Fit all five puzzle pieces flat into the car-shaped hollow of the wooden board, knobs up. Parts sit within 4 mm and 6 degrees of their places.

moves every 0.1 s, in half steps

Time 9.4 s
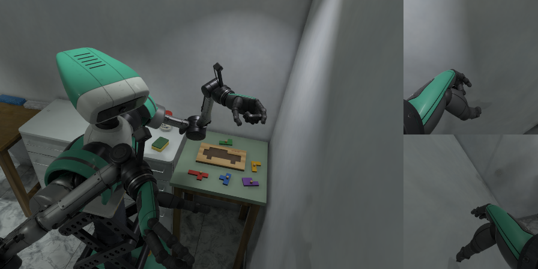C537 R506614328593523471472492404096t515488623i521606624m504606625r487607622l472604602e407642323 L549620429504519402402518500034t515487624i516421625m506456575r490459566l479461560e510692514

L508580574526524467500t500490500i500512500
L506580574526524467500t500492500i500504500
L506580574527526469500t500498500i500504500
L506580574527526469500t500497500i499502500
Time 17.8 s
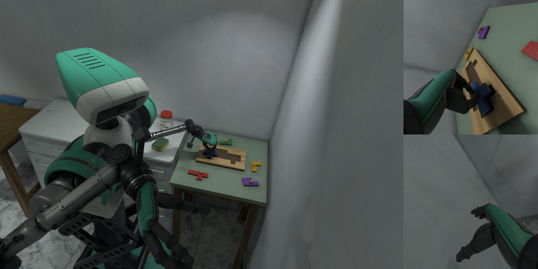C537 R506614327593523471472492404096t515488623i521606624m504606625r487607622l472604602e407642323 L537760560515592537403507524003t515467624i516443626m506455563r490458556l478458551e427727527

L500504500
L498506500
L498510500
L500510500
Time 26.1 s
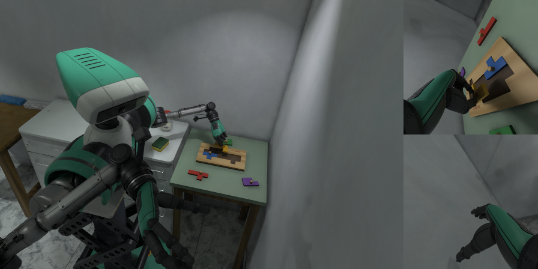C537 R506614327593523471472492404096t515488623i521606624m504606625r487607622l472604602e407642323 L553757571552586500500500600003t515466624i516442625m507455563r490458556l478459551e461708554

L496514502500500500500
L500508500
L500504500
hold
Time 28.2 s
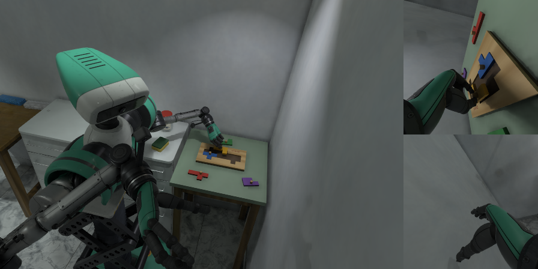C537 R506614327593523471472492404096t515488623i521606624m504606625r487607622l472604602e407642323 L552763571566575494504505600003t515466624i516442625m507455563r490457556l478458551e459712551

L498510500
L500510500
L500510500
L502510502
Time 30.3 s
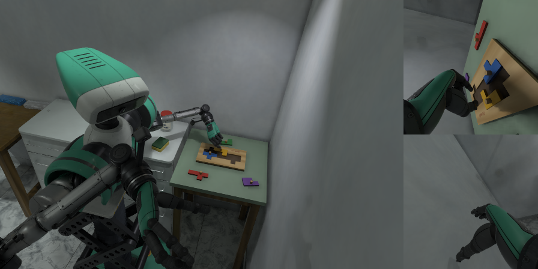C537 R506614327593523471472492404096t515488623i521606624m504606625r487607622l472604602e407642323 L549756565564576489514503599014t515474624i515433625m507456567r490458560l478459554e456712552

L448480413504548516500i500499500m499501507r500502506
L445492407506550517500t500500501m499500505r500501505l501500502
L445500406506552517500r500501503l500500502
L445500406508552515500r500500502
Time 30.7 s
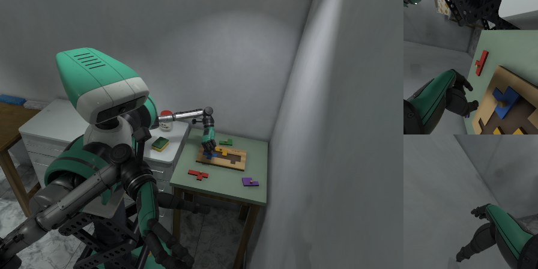C537 R506614327593523471472492404096t515488623i521606624m504606625r487607622l472604602e407642323 L537755546548584474547501588015t515474625i515432625m506457573r490460565l478460558e451712553

L445500404510552515500m500500501e490482517
L445500406510550515500l501501501e495472527
L450510415510544513500e503472524
L458520428507536509500e508474519
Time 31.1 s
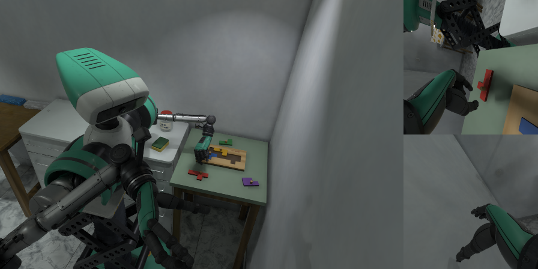C537 R506614327593523471472492404096t515488623i521606624m504606625r487607622l472604602e407642323 L526756527530590469573499568014t515474625i515432625m506457574r490460566l479461560e450708557

L473528455505524506500e509484511
L488532479e506498501
L497524494
L500512498498502500500
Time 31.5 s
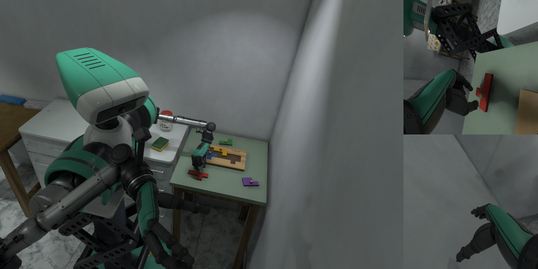C537 R506614327593523471472492404096t515488623i521606624m504606625r487607622l472604602e407642323 L523762523526591468578500563014t515474625i515432625m506457574r490460566l479461560e451706558

L500506500
L500502500500500500500
hold
hold
L502512500
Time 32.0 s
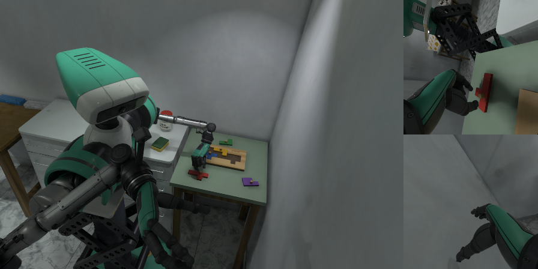C537 R506614327593523471472492404096t515488623i521606624m504606625r487607622l472604602e407642323 L523762522526591467578500562014t515474625i515432625m506457574r490460566l479461560e451706558

L502526500
L502530500
L500526500
L500516500
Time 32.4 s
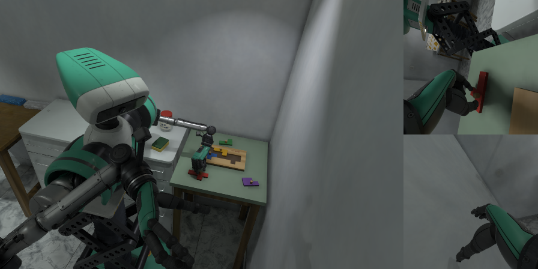C537 R506614327593523471472492404096t515488623i521606624m504606625r487607622l472604602e407642323 L523767522526591467578500562014t515474625i515432625m506457574r490460566l479461560e452708556

L500508500
hold
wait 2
Lt500494500i500505500
hold
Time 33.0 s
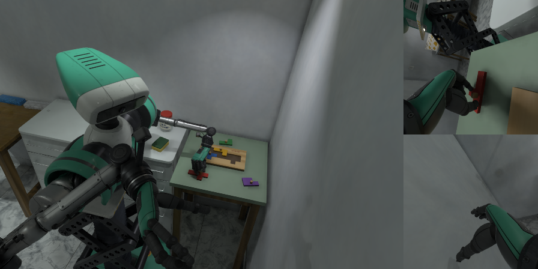C537 R506614327593523471472492404096t515488623i521606624m504606625r487607622l472604602e407642323 L523769522526591467578500562013t515473625i515433625m506457574r490460566l479461560e452708556

Lt500494500i500505500
Lt500494500i500505500
Lt500495500i500505500
Lt500494500i501505500
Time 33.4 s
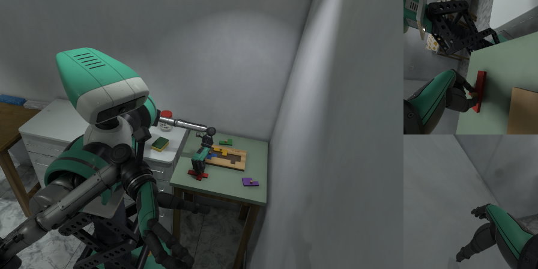C537 R506614327593523471472492404096t515488623i521606624m504606625r487607622l472604602e407642323 L523769522526591467578500562003t515466625i515439626m506457574r490460566l479461560e452708556

Lt500497499i500502499
Lt501493498i501506498m500500499r500500499l500499499
Lt501489496i501510496m500500497r500500497l501500497
Lt501488496i502512496l501500497
L500486500500498500500t501488496i502512496m500500497r500500497l501500497
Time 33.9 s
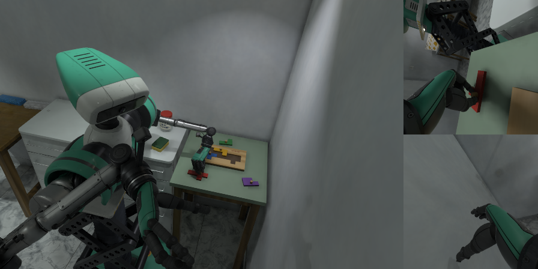C537 R506614327593523471472492404096t515488623i521606624m504606625r487607622l472604602e407642323 L523769522526591467578500562001t515464625i516440625m506457571r490460564l479461557e452708556

L498460500500492500500m500500497r500500497l501500497
L498446504500476500500m500500497
L501448508500454500500m500500497r500500497l500500498
L501460512500438500500
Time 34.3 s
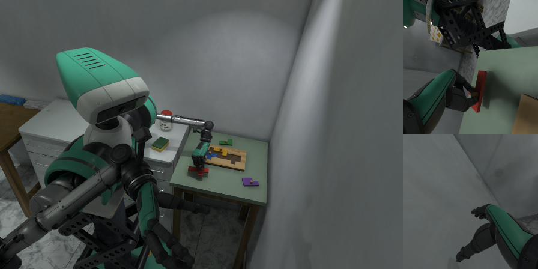C537 R507614327593523471472492404096t515488623i521606624m504606625r487607622l472604602e407642323 L524760523531591473566500575000t515464625i516440625m506456568r490460560l479461554e446706558

L504468518500430498500m500500497r500499497l500500498
L507478523500428498500
L509486527500430498500
L511492529500430498500m500499497r499499499l500499499
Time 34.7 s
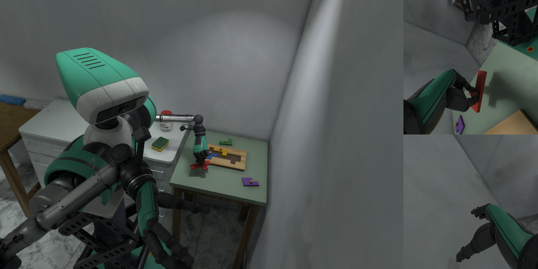C537 R506614327593523471472492404096t515488623i521606624m504606625r487607622l472604602e407642323 L525755529541591492521500598000t515464624i516440625m506456565r490459558l479461553e432709554

L512496531500430498500
L512498531500430498500
L513500531500430500500r500499499l500499499
L513500531502428500500
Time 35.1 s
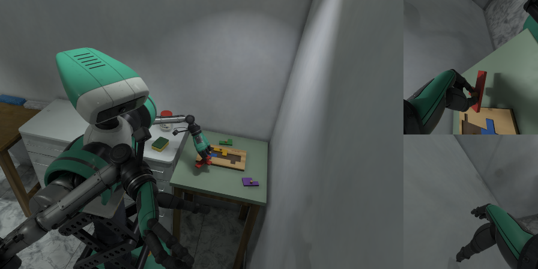C537 R506614327593523471472492404096t515488623i521606624m504606625r487607622l472604602e407642323 L528754536541591512470500596001t515464624i516440625m506455563r490459557l478460552e422713547

L513500531502428498500
L515498530502430498500r500499499l500499499e484530449
L515500530502430500500e498538444
L517500530502430500500e509542441
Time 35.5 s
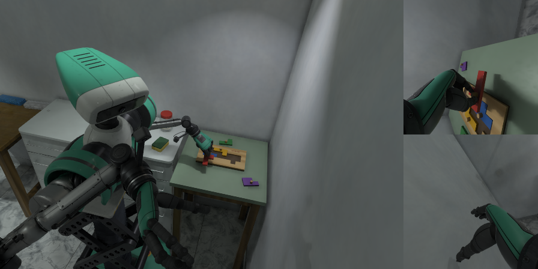C537 R506613327593523471472492404096t515488623i521606624m504606625r487607622l472604602e407642323 L530754544529590531427500568001t515464624i516440625m506455563r490458556l478458551e418718537

L517500530502430500500e521546435
L517500530502428500500
L517500530504428500500e542538447
L520498532504430502500e549526468
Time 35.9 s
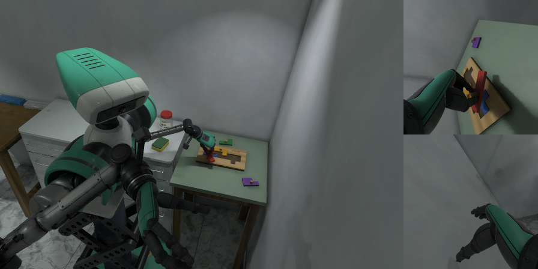C537 R506614327593523471472492404096t515488623i521606624m504606625r487607622l472604602e407642323 L533754551510590542403500524001t515464624i516440625m506455563r490457556l478458550e424727525

L520498534502430502500e555518490
L520498536502428502500e564518483
L518502536504428502500e572518482
L518502534502432502500e576510494
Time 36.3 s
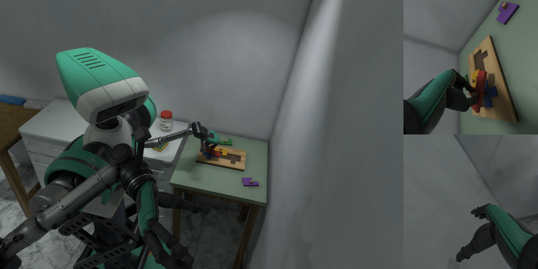C537 R506613327593523471472492404096t515488623i521606624m504606625r487607622l472604602e407642323 L536754559488590542404500473001t515464624i516440625m506455563r490457556l478458550e437731521

L518502534502436502500e574504498
L516504534502448502500
L513512531502464502500
L511518525502480502500
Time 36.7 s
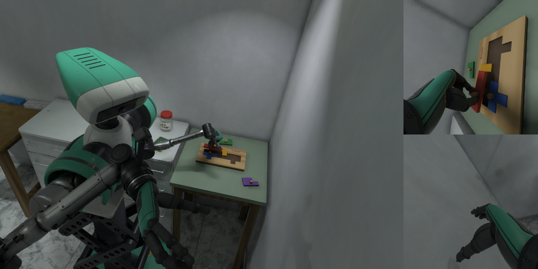C537 R507614327593523471472492404096t515488623i521606624m504606625r487607622l472604602e407642323 L538756566472590535421499439001t515464624i516440625m506455563r490457556l478458550e450731520

L506518513
L503516506
L500512500
hold
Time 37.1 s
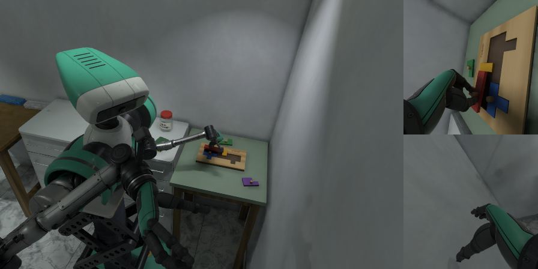C537 R506614327593523471472492404096t515488623i521606624m504606625r487607622l472604602e407642323 L539759568471589534423499437001t515464624i516440625m506455563r490457556l478458550e452731520

L500502500
hold
hold
hold
L498502498502500498500
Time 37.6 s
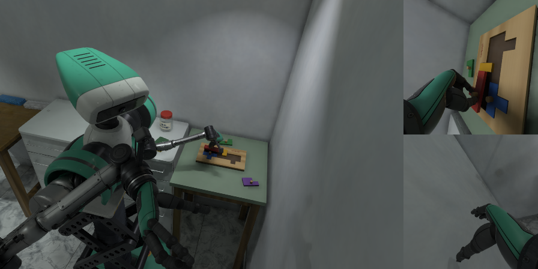C537 R506614327593523471472492404096t515488623i521606624m504606625r487607622l472604602e407642323 L539760568471589535423500437001t515464624i516440625m506455563r490457556l478458550e452731520

L496504496504500496500
L496506496
L498506498
L500508500
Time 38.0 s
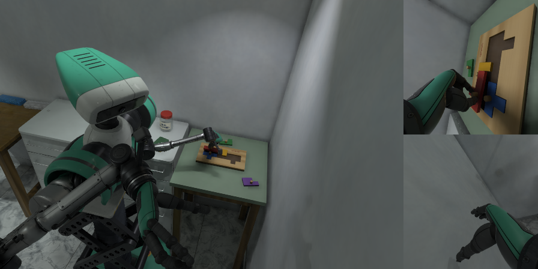C537 R506614327593523471472492404096t515488623i521606624m504606625r487607622l472604602e407642323 L538761567473589536423502437001t515464624i516440625m506455563r490457556l478458550e450732519

L500510500
L500510500
L500510500
L500508500
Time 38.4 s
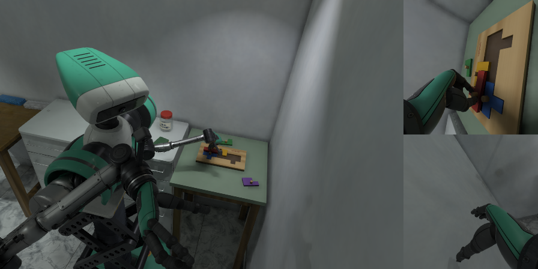C537 R506614327593523471472492404096t515488623i521606624m504606625r487607622l472604602e407642323 L538763567473589536423502437001t515464624i516440625m506455563r490457556l478458550e450732519

L500506500
L502504498
hold
L504502498500500498500
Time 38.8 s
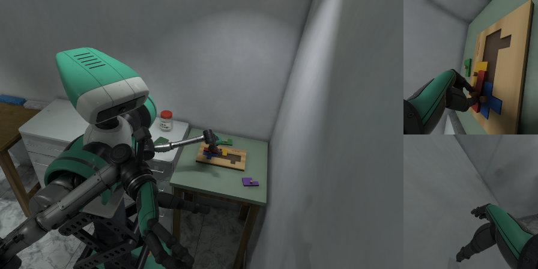C537 R506614327593523471472492404096t515488623i521606624m504606625r487607622l472604602e407642323 L539764567473589536423502437001t515464624i516440625m506455563r490457556l478458550e450732519

hold
L502502500
L500504500498500498500
L498506502495500494500
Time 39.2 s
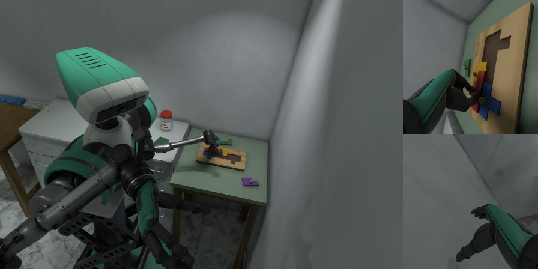C537 R506614327593523471472492404096t515488623i521606624m504606625r487607622l472604602e407642323 L539765567474590535423502437001t515464624i516440625m506455563r490457556l478458550e450732519

L496508504495500492500
L496506504
L498506502
hold
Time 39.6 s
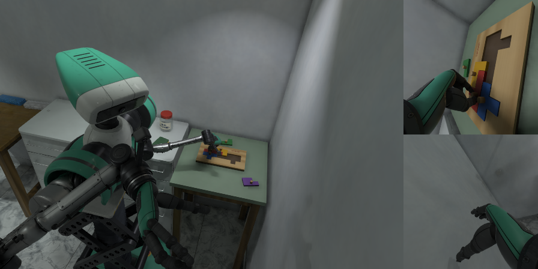C537 R506614327593523471472492404096t515488623i521606624m504606625r487607622l472604602e407642323 L539766567477591533423504437001t515464624i516440625m506455563r490457556l478458550e448732518

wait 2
Lt501491497i501509497
L498500500t500497499i500503499
L498498500t500501500i500499500
Lt500501500i500499500
L500494502t500502500i500498500
L502488502t500502500i500498500
